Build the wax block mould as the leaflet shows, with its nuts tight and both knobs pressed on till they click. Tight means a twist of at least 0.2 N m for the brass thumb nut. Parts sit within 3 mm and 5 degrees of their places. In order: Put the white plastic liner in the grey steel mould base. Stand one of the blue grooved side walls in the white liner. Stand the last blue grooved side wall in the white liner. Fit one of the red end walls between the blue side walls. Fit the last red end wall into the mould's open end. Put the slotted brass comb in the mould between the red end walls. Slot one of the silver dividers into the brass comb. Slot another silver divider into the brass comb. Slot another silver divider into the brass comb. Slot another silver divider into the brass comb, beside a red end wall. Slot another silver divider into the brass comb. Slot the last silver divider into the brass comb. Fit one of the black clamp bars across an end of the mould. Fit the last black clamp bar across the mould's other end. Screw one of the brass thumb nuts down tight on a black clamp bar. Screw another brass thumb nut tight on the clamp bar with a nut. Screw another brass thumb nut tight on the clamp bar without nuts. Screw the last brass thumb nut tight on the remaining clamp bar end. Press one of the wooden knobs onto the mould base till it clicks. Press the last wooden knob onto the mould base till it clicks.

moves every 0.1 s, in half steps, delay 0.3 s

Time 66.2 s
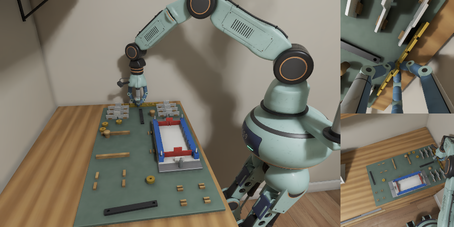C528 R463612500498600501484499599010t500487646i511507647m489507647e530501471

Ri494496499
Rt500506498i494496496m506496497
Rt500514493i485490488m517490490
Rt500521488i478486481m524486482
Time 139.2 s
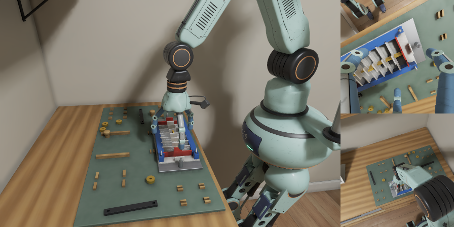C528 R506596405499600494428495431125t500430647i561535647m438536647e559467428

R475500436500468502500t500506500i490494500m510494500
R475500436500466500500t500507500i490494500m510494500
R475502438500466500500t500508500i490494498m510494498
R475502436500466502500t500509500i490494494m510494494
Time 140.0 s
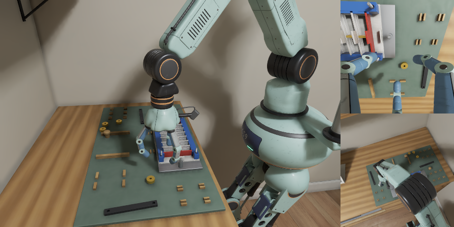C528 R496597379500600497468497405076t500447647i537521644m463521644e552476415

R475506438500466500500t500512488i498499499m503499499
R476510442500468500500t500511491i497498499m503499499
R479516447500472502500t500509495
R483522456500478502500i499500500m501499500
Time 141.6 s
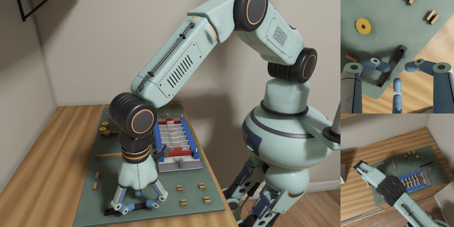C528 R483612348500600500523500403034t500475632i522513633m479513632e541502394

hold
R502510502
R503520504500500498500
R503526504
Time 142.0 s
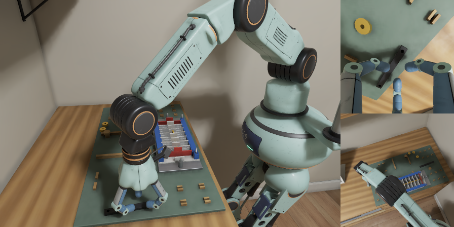C528 R483612348500600500523500403034t500475632i522513633m479513632e540502394

R500524502
R500516500
hold
R500502500
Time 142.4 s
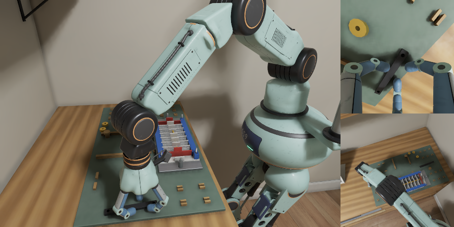C528 R484617349501600500523499403034t500475632i522513633m479513632e539505394

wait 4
R500502500
Rt500505500i496497500m504497500
hold
R500502500i496497500
Rt500503500i495498500m504498500
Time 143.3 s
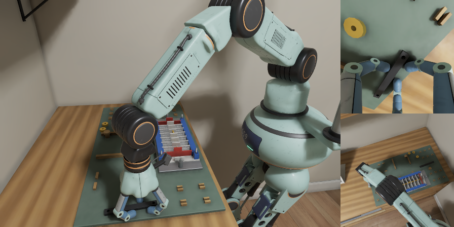C528 R484618349500600500523499403033t500475632i522513633m479513632e539505394

R500504500t500503500i495498500m504498500
Rt500498500i495498500m504498500
Ri496497500m504498500
Ri496497500m499500500
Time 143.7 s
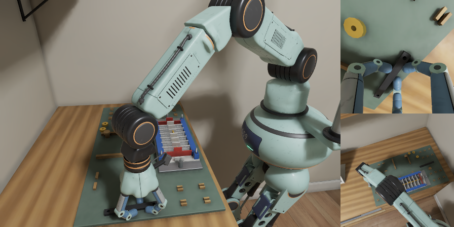C528 R484618349500600500523499403023t500480633i516510633m483510632e539505394

R500502500i496497500
Ri495497500
R498504500
Ri495497500
hold
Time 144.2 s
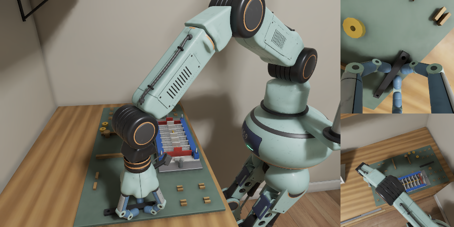C528 R484618349501600499523499403020t500478632i512508633m485509632e539505393

Ri495497499
Rt500503499i498498498m502499499
R498502500t500507497i494496495m507496496
R498502500t500511495i490493491m511494492
R498502500i489492491m511494493
Rt500510495i491490492m507495496
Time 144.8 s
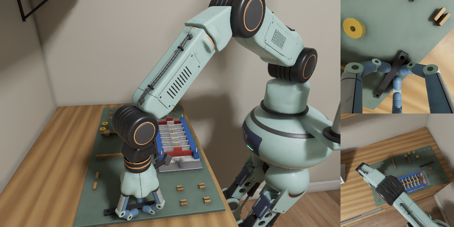C528 R484618349501600500523499403017t500478632i508506633m485508632e539505393

R500502500t500510495m505495497
R500504500i493490493m506495496
Ri493489492
hold
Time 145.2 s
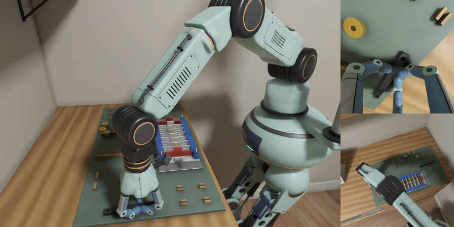C528 R484618349500600500523499403010t500480632i505507631m491507629e539505393

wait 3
R509498515i494488492
R520490531498502500500
R535480552496504503500
R549470572496504503500i491491491m506495495
R557466582496504501500
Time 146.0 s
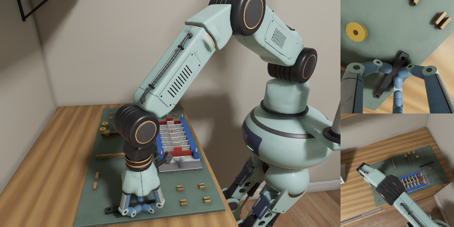C528 R486618352500600499523499403010t500480632i505506631m491507630e540502395

R560464586494504501500
R561464590494504501500
R561464590496504501500
R558468584496504501500
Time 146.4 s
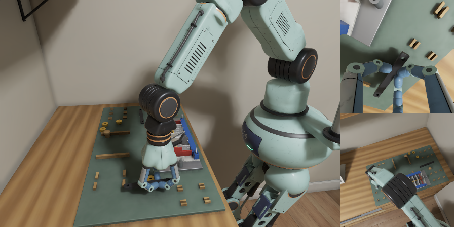C528 R498611369498600495520495402010t500480632i504507631m491507630e547484406

R555472579496504501500
R546482566498504500500
R535492552500504500500
R518504531500502500500
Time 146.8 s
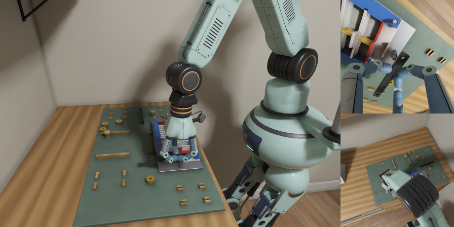C528 R509604385496600491518492402010t500480632i504507631m491507630e555473416

R506510511
R502508502
hold
R500500500
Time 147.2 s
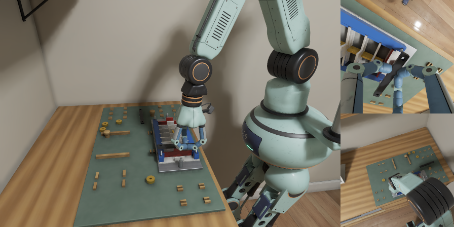C528 R515603395495599490515491402010t500480632i504507631m491507630e560468423

hold
R500500500
R502494500507498496500
R502490502513496495500
R500496502510498498500
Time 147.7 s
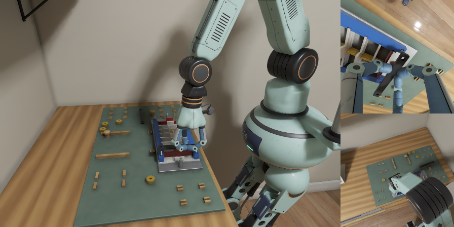C528 R515604395495599490515491402010t500480632i504507631m491507630e560468423

R500504500506500499500
hold
hold
hold
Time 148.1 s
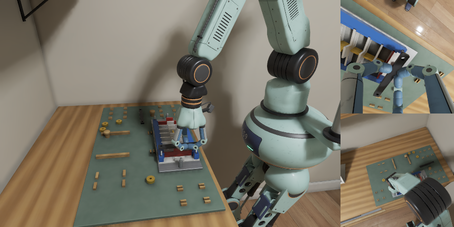C528 R516603395498600497517498401010t500480632i504507631m491507630e560469421

R500500500
R502504500498498500500
R502508500
R500508500
R500508502
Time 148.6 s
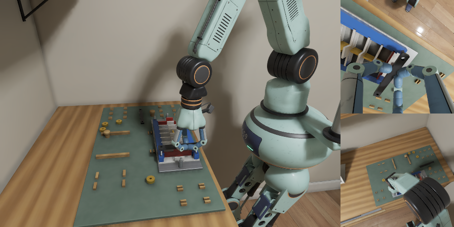C528 R516604395498600497517498402010t500480632i504507631m491507630e559469421

R500506502
R500504502
R500504500
R501504496
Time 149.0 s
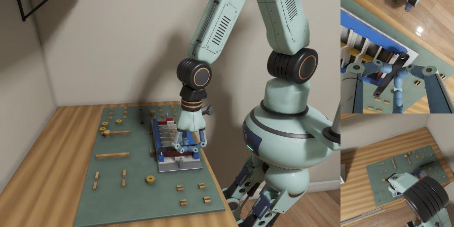C528 R516605396498600497518497402010t500480632i504507631m491507630e558470421

R502504498498500500500
R500506502500500500500
R498506502504500497500
R500506500507500495500i493490492
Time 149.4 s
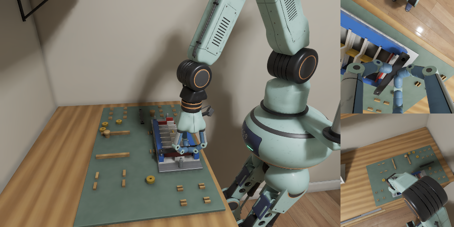C528 R516606395498600497518497402010t500480632i504507631m491507630e558470420

R500508500505500497500
R500510500
R500510500
R500510500
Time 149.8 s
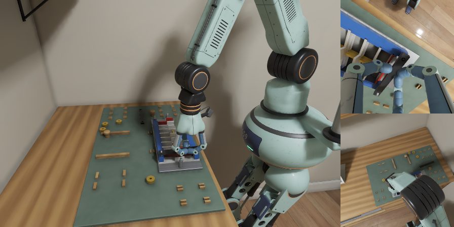C528 R516608395500600500517500402010t500480632i504507631m491507630e557471419

R500508500
hold
hold
R500500500
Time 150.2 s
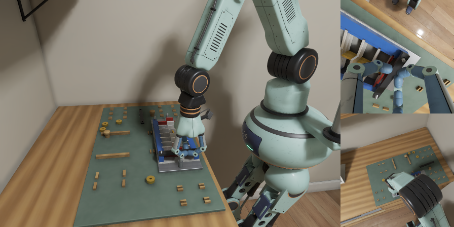C528 R516609395500600500518500402009t500481631i504507631m491507630e555472418

hold
hold
hold
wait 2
Rt500505498i496494496m503497497
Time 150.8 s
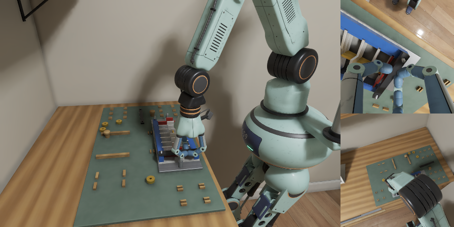C528 R516610395500600500518500402009t500481631i504507631m491507630e555472418

Rt500501500i499499500m501500500
Rt500498500i502501500m498501500
Rt500496500i504502500m496502500
Rt500491500i513506500m490505501
Rt500493501i515506501m490505502
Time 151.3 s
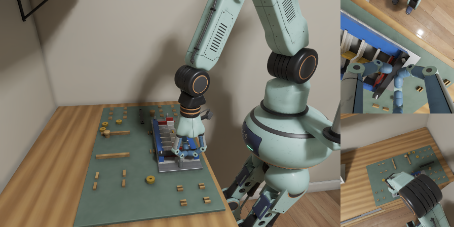C528 R516609395500600500518500402011t500480632i505508632m491508630e555472418

Rt500499500i512504501m492503502
Ri507501501
Rm497501501
Rt500501500
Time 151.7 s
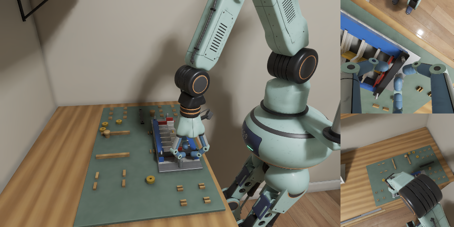C528 R516609395500600500518500402032t500472633i519513632m481512631e555472418

Rm498501501
Rm498501501
R498492502
R495478507500504500500
R486470521500514500500m500500501
R474474542500526500500m501500500
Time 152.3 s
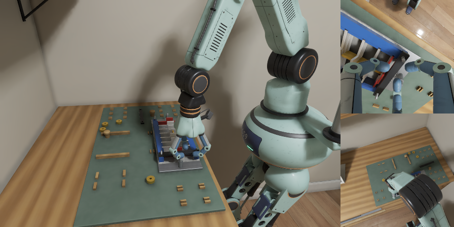C528 R516609395500600500518500402034t500475632i521513633m478512632e555472418

R459484561500538500500
R446492578502550500500
R440498589502556500500
R437500594500558500500
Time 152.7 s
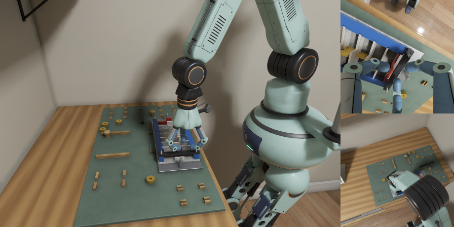C528 R512604402500600499503499400034t500475632i521513633m478513633e557470424

R438500596500560502500
R437500594502560502500
R437500594502560500500
R437500594500560500500
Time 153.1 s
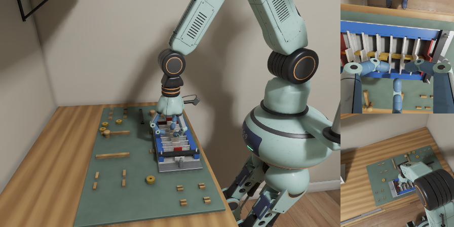C528 R498603422500600499461499408034t500475632i521513633m478513633e550472434

R435500595500560502500
R437500594502558502500
R440506589502556502500
R447514580502550502500
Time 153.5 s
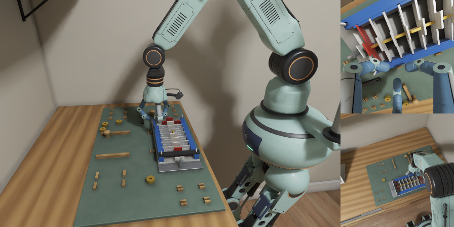C528 R486603441500600499428499431034t500475632i521513633m478513633e545476441

R456522566500540502500
R471534547500528502500
R483536526500518500500
R492528510
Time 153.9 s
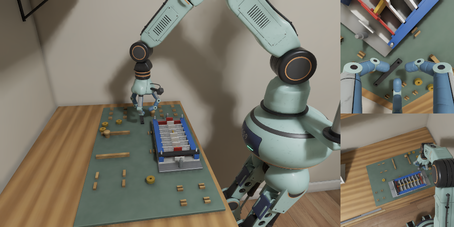C528 R472605462500600500404499471034t500475632i521513633m478513633e536486452

R498516502
hold
hold
hold
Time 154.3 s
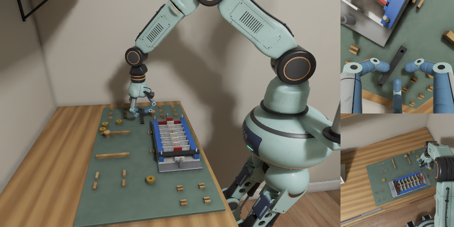C528 R469612467500600499402500482034t500475632i521513633m478513633e533491455

R500512498502500502500
R500522498
R500526498
R498524500
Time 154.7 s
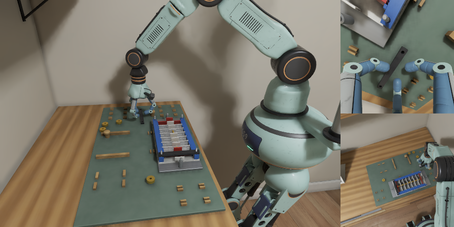C528 R469612467499600499402499481034t500475632i521513633m478513633e532491454

R500516500
R500506500
R500502500
hold
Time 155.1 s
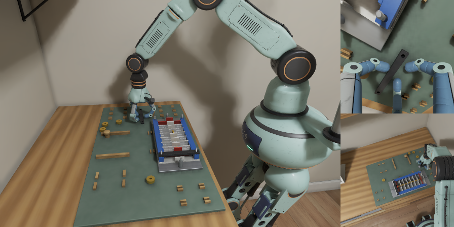C528 R469617467499600500402499481034t500475632i521513633m478513633e531494454

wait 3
R500502500t500505500i496497500m505497500
hold
Ri496497500
Rt500503500i495497500m505497500
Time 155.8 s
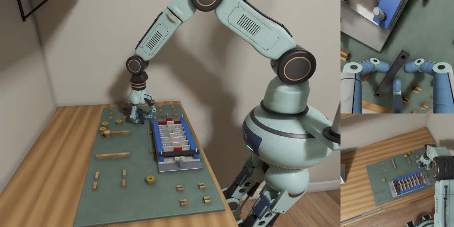C528 R469618467499600500402499481034t500475632i521513633m478513633e530494455

Rt500503500i495498500
Rt500498500i495497500m505497500
R500502500i495497500m501500500
R500504500i495497500
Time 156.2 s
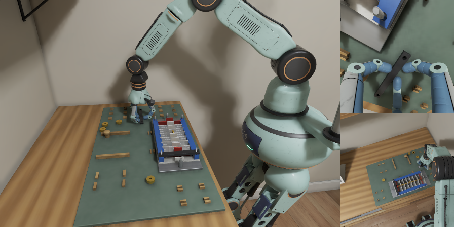C528 R469618467499600500402499481023t500480632i517510633m483510633e530494455

Ri495497500
Ri495497500m499500500
hold
R500502502t500504499i498498498m503498498
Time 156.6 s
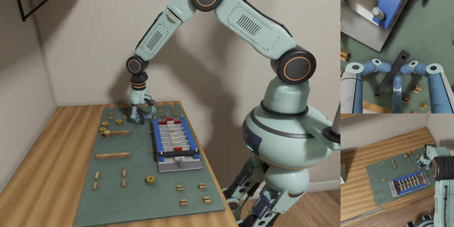C528 R469618467499600500402499481019t500478633i512507633m486508633e530494454

Rt500508497i494496495m508495495
Rt500511495i490493491m512493492
Rt500510495i490492491
R500502500t500511495i491491493m507493495
Rt500511494i493491493m505493496
